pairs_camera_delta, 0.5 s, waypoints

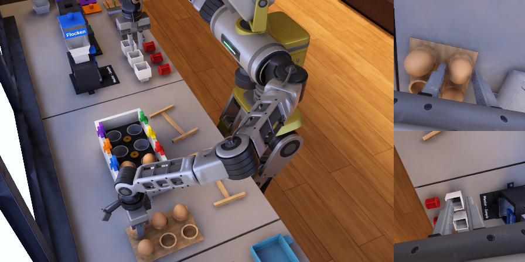R -227 -317 1504, 0 70 71, -91 29 -29, 22. L -172 273 1163, 0 70 71, -41 -65 64, 47. Base. Camera 1070, 0 -70 -71

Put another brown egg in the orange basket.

L: position x=+0 y=+0 z=+0 rotation rx=+0.0 ry=-0.1 rz=+0.0 grip=-8 | base forward=+0 left=+0 turn_left=+0.0
